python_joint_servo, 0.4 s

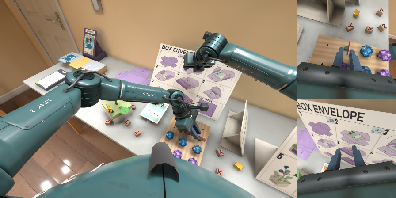R joints 77 34 -76 89 -131 71 53, 636 -148 230, 63 5 -78, 8 -100 0, 32. L joints 75 0 -107 71 -62 43 -62, 380 -180 67, -28 -58 -76, -90 43 0, 18. Torso joints 464. Base. Head 5 48. Camera 108 7 570, 67 6 -74, 9 -100 0
right.servo_j([1.342, 0.596, -1.330, 1.561, -2.285, 1.233, 0.917])
right.gripper.move(0.032)
left.servo_j([1.308, -0.007, -1.862, 1.239, -1.088, 0.757, -1.083])
left.gripper.move(0.018)
torso.move(0.464)
base.move(0.000, 0.000, 0.000)
head.move(0.087, 0.830)

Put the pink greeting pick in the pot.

left.servo_j([1.263, -0.058, -1.873, 1.174, -1.100, 0.741, -1.098])
